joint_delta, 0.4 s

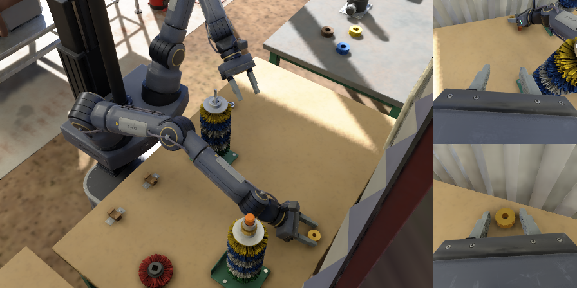R joints -14 85 -51 30 -92 -30 -68, 860 -74 742, 77 36 -52, 42 -91 0, 55. L joints 86 12 108 123 123 -24 31, 469 139 949, 72 -31 -62, -39 -92 0, 55. Torso joints 346. Base. Camera 971 -731 1894, -37 52 -77, 81 59 0

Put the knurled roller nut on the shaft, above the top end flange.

R507510497483497499508500 B500500500
